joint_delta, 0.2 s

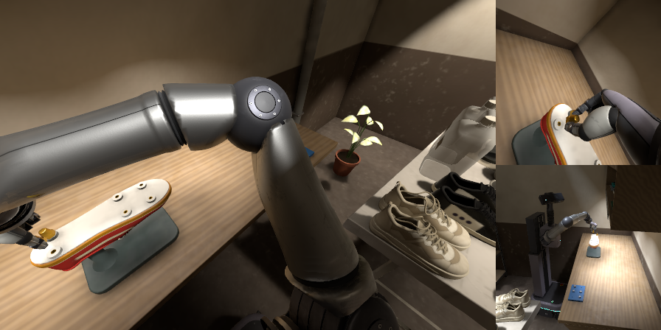R joints 132 10 78 96 100 61 -121, 434 163 202, 0 0 -100, 87 50 0, 5, tips 13 27 105, 13 52 106, 5 38 53, -9 36 47. Torso joints 654. Base. Head -36 44. Camera 117 -49 510, 58 -42 -70, -59 -81 0

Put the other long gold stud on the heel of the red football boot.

R493498488517482485521495t501513496i502487496m500500500r500500500 B500500500 E501500
